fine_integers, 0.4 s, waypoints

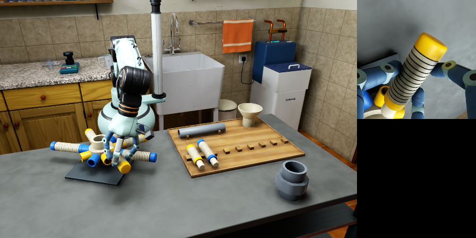R 673 -127 132, 8 -33 -94, 21 -92 34, 39, tips 0 -30 146, 22 15 145, -21 15 145. Base. Camera 1371 -161 594, -85 29 -44, 33 94 -2
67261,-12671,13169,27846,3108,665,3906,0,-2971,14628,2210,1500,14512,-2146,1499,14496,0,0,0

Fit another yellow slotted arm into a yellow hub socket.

67269,-12548,13195,27831,3109,658,2425,0,-1491,14107,974,551,13923,-1007,575,13916,-27,-813,0
